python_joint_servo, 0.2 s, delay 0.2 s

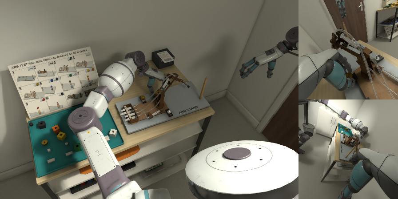R joints -23 127 52 65 149 -82 -83, 805 -450 221, 0 1 -100, 9 100 1, 119, tips 21 -14 152, 30 130 154, 6 130 155. L joints 117 30 -78 66 113 -74 -43, 867 70 62, -19 -4 -98, -20 98 0, 21, tips 27 -32 153, 34 -74 153, 8 -73 152. Torso joints 292. Base. Camera -36 240 1015, 66 -9 -75, -10 -99 4
right.servo_j([-0.393, 2.218, 0.912, 1.133, 2.594, -1.433, -1.446])
right.gripper.move(0.119)
right.move_thumb(0.021, -0.014, 0.152)
right.move_index(0.030, 0.130, 0.154)
right.move_middle(0.006, 0.130, 0.155)
left.servo_j([2.051, 0.526, -1.356, 1.159, 1.979, -1.300, -0.751])
left.gripper.move(0.021)
left.move_thumb(0.027, -0.032, 0.153)
left.move_index(0.034, -0.074, 0.153)
left.move_middle(0.008, -0.073, 0.152)
torso.move(0.292)
base.move(0.000, 0.000, 0.000)

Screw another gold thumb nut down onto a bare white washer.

right.servo_j([-0.394, 2.218, 0.913, 1.130, 2.595, -1.435, -1.447])
left.servo_j([2.116, 0.680, -1.501, 1.470, 1.682, -0.938, 0.026])
left.move_thumb(0.025, -0.034, 0.152)
left.move_index(0.034, -0.076, 0.153)
left.move_middle(0.008, -0.076, 0.152)
